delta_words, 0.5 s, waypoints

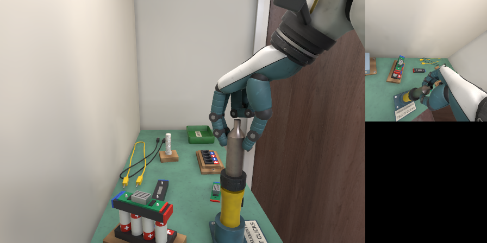R 85 113 310, 0 100 0, -71 0 70, 18, tips 16 32 123, 24 66 125, 6 64 125, -10 40 64, -21 39 59. Base. Camera 1103, 0 27 96, 100 -1 0

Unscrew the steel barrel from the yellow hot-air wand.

R away 2 ccw 65 close 17t504535483i497479492m499481491r500500494l501500496 B500500500
